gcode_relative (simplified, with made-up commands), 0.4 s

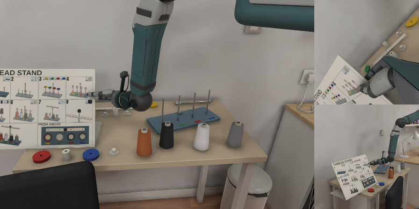R 696 24 958, 83 56 -1, 50 -74 -45, 0, tips 16 36 124, 16 56 125, 7 45 63. Base. Camera 22 497 1309, 54 -72 -44, -79 -61 3

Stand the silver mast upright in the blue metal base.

G91 G1 X0.0 Y0.0 Z0.0 A0.0 B0.0 C0.0 S16.4
M100 (thumb) 0.0 -5.8 -0.1
M100 (index) -0.3 6.8 -0.2
M100 (middle) 0.0 -0.7 7.2
